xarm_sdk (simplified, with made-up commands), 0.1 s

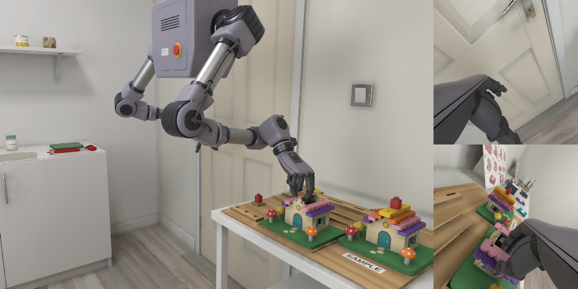R 134 -391 900, -1 0 -100, -1 -100 0, 17, tips 15 30 124, 22 62 125, 5 62 125, -12 43 56, -28 40 51. L 329 387 892, 0 1 -100, -100 0 0, 96, tips 15 12 123, 26 -105 124, 5 -106 125, -16 -106 122, -40 -102 103. Base. Camera -634 -1008 1237, 58 79 -18, 81 -59 1
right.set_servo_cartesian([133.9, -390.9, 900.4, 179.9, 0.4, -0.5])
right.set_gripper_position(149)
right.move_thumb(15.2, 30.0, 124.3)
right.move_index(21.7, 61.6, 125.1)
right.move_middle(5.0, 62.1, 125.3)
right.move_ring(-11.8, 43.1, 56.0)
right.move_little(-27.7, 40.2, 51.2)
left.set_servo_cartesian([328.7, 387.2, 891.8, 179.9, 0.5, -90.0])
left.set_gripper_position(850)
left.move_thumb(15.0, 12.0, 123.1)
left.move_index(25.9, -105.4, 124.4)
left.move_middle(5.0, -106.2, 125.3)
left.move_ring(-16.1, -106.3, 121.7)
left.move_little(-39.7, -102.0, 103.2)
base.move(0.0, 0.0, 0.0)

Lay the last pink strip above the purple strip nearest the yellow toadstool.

right.set_servo_cartesian([133.7, -391.0, 899.5, 181.2, 1.0, -0.5])
right.set_gripper_position(17)
right.move_thumb(16.1, 38.6, 122.2)
right.move_index(21.8, 55.2, 123.1)
right.move_middle(5.0, 58.7, 124.1)
right.move_ring(-11.7, 43.2, 56.0)
right.move_little(-27.6, 40.3, 51.2)
left.set_servo_cartesian([328.7, 386.6, 891.6, 179.9, 0.4, -90.0])
base.move(-0.1, -0.2, 0.0)
